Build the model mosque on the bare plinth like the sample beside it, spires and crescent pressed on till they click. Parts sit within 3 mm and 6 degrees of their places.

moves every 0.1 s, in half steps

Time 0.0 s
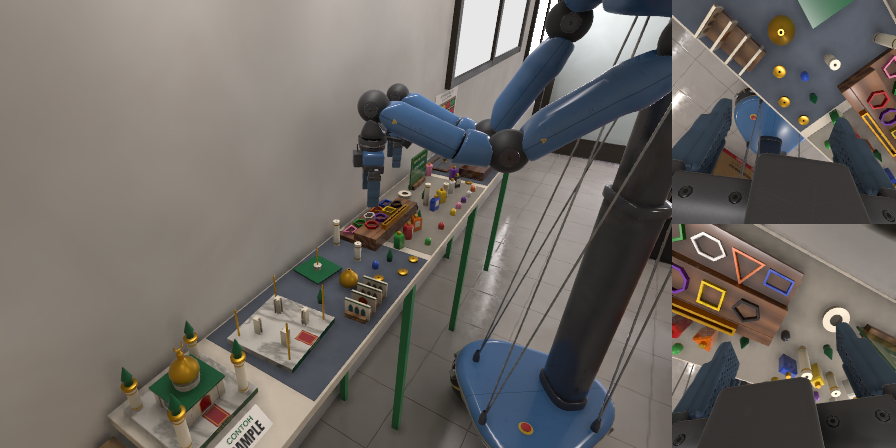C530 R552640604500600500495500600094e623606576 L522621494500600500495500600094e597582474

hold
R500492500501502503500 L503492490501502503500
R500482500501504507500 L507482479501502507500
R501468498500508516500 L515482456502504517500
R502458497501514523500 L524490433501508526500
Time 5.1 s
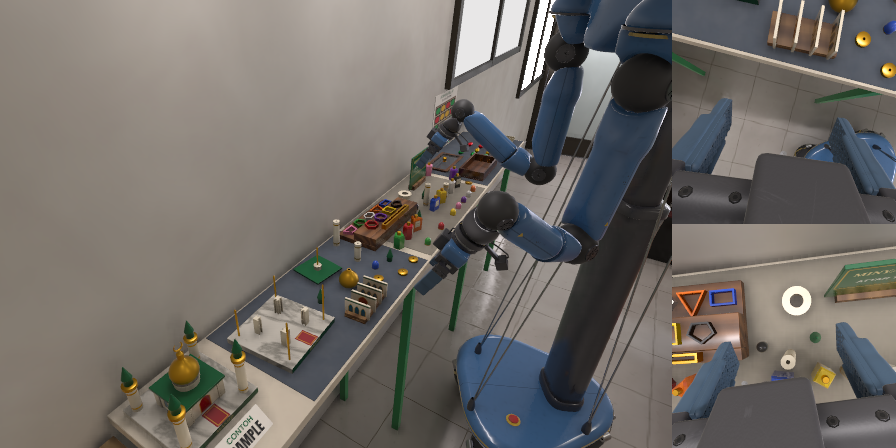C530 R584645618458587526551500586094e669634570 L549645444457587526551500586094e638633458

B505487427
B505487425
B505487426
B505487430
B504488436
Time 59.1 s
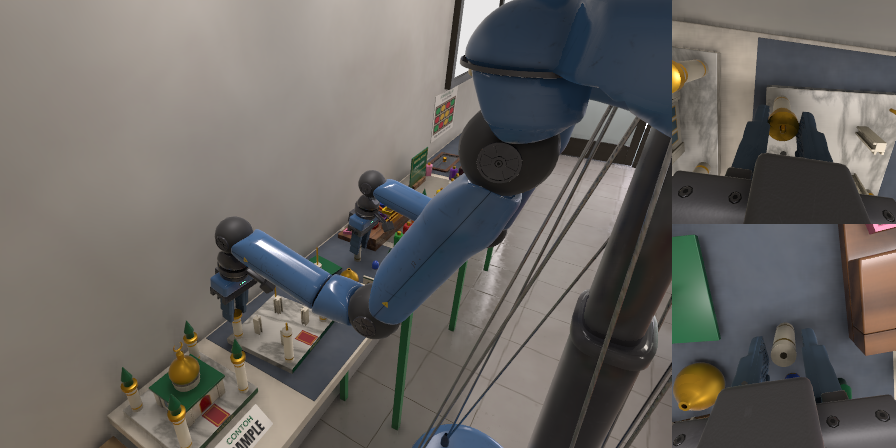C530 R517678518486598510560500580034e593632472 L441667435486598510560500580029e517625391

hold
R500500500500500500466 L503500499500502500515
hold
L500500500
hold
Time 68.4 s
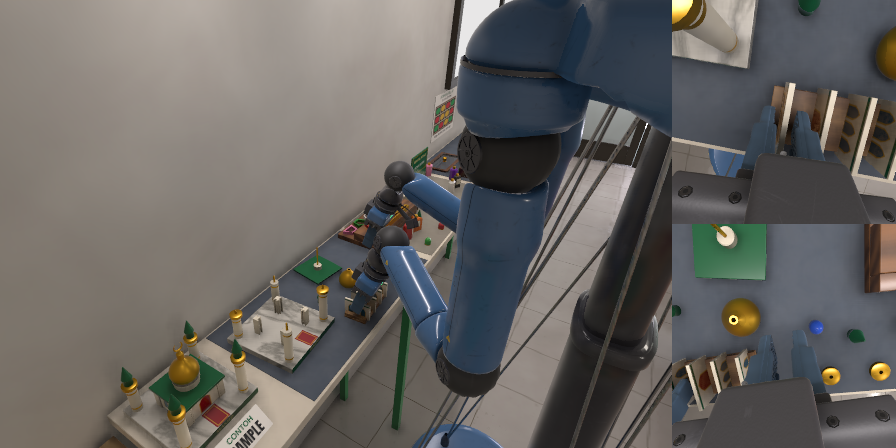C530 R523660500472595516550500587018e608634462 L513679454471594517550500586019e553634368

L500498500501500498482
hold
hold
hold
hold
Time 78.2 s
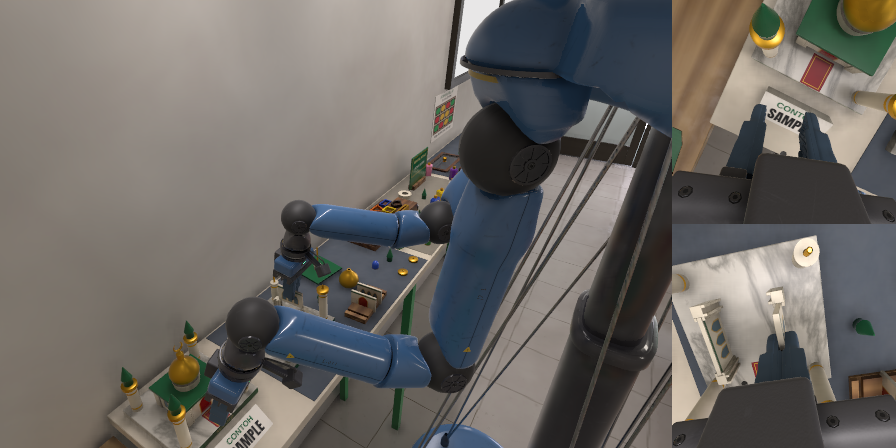C530 R472666450486599509550500587004e559617455 L451660367467594509529501596034e544634370

R500506500
R500506500
hold
hold
hold
R500516500
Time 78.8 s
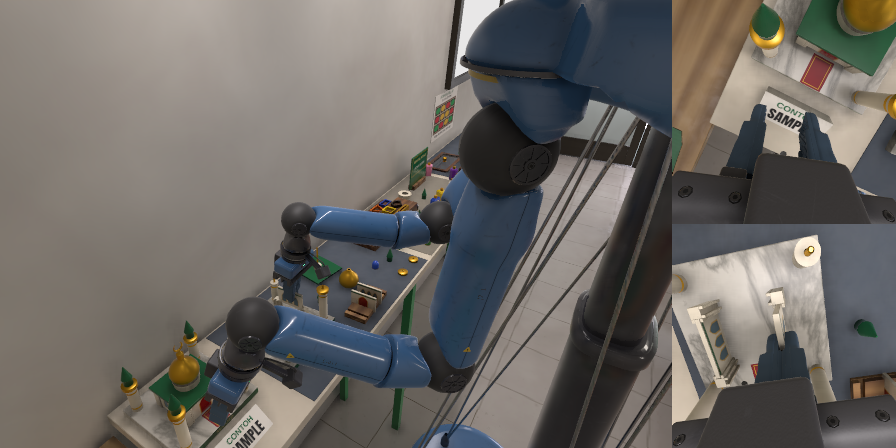C530 R472667450485599509550500587004e559617455 L451660367467594509529501596034e544634370

R500534500
R500542500
R500538500
R500526500
R500514500499500502514
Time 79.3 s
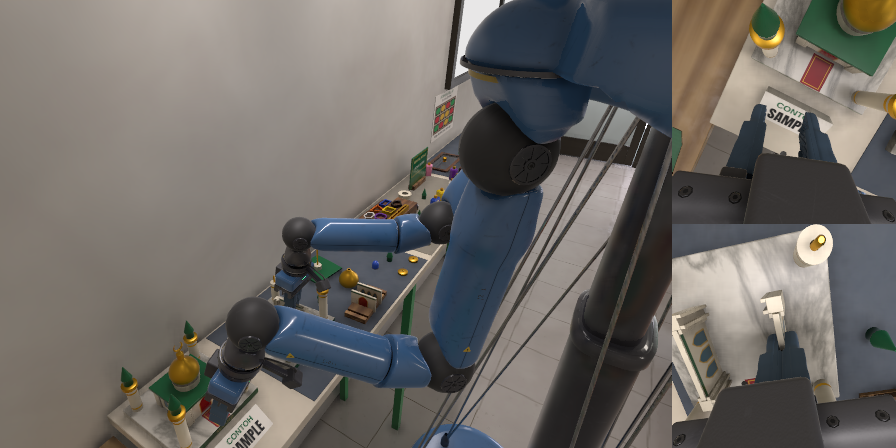C530 R472677450486599509550499587004e559618455 L451660367467594509529501596034e544634370

hold
R500502500500500500500
hold
R500500500
hold
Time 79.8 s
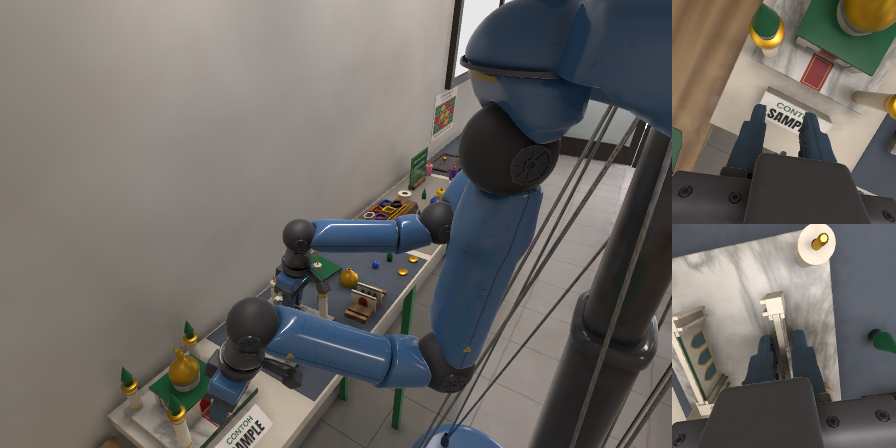C530 R471678450485599509550500587018e560618455 L451660367467594509529501596034e544634370

R502496501 L502496501
R502478501 L503478504
R503456502500500500525 L503458511
R513434514498500503500 L512442532
R530426528497502510500 L521436557
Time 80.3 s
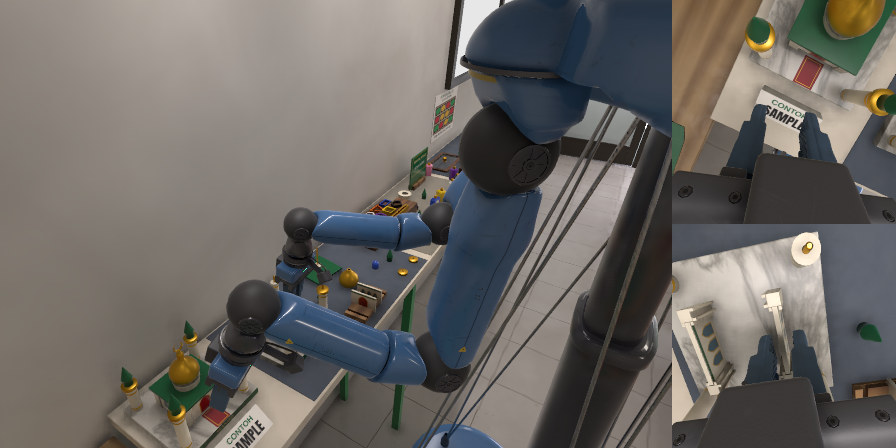C530 R473669451484598508550501587025e561619456 L452652370467594509529501596034e542634370

R553448548497504517500 L530452581
R571478565497504521500 L537474594
R581494573499504522500 L540488600
R582498571500504521500 L540496600
R584500567501504514500 L537500598
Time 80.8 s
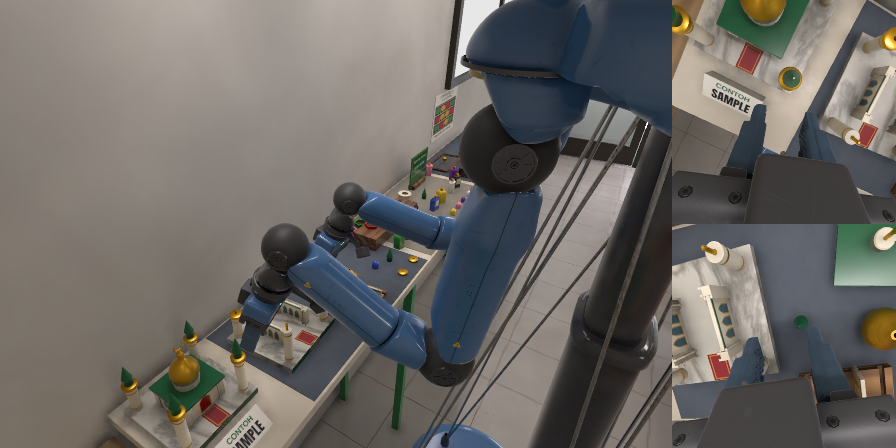C530 R491661468466594507552512585043e587631462 L462645395467594509529501596034e545634373

R586500564502504508500 L534502599
R589502561503504499500 L536502600
R592502561503504490500 L537500601
R595502560501504482500 L537500601
R599502557498504476500 L537500601
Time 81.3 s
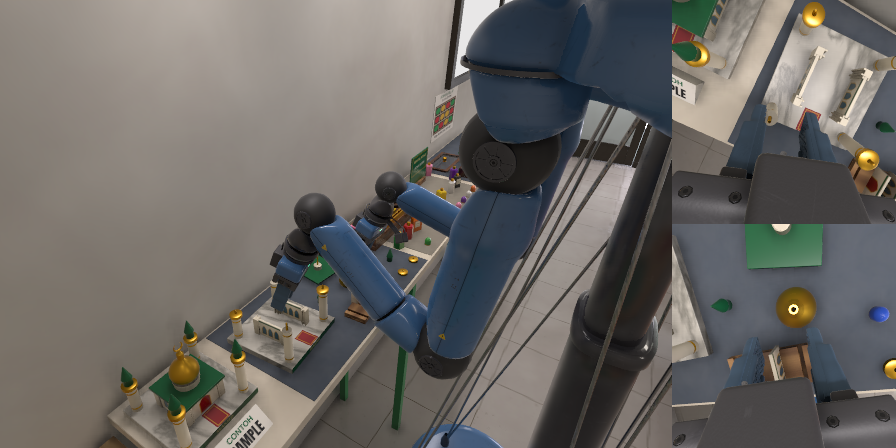C530 R516661485469595510555509583043e607634462 L472645423467594509528501596034e544634377

R602506555495504472500 L536500600
R601510552493504471500 L536502600
R594522548492504473500 L537508598
R587538542491504475500 L535516597
R566552530491502479500 L534530595
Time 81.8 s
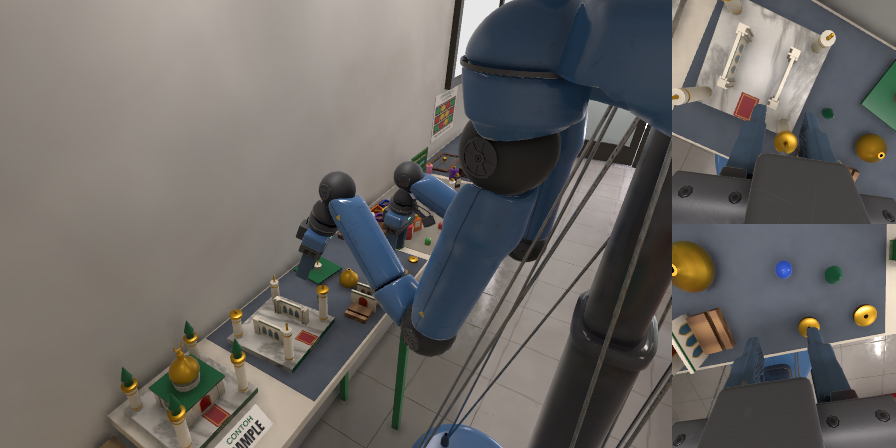C530 R543666499493600503559502581043e613634460 L482647450467594509528501596034e541632388

R540556518493502484500 L534546587
R520546509497502489500 L526564572
R508530502 L518576554
R500514500 L511576534
R498504499500500500500 L506566517
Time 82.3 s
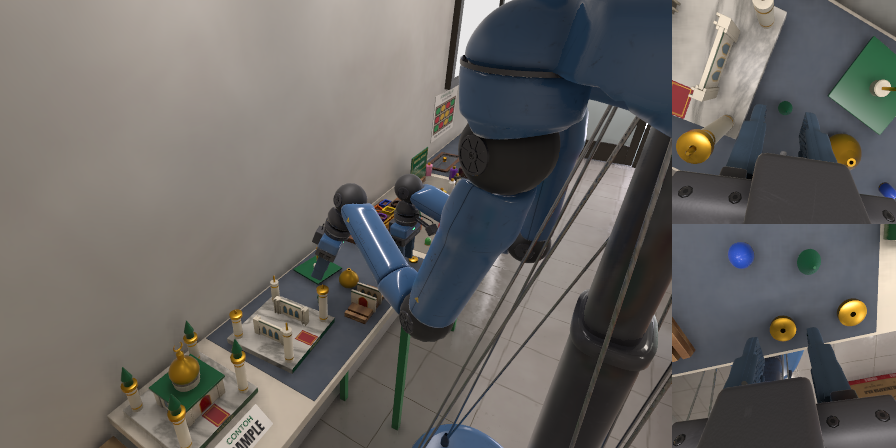C530 R549677501501600500560500580043e614634459 L489664469467594509528501596034e542631394

L502548505
L500532500
L500516500
hold
hold
hold
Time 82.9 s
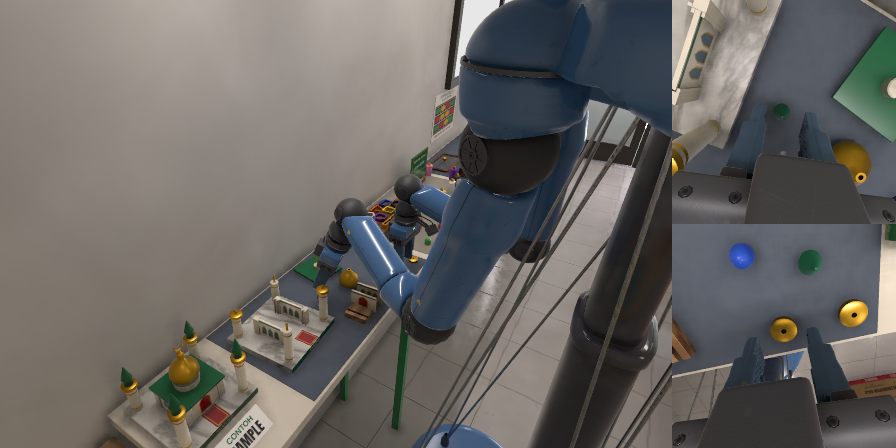C530 R549677501501600500560500580043e614634459 L489672469467594509529501596034e542631393

hold
hold
L499500497
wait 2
L500498500
hold
L500502500
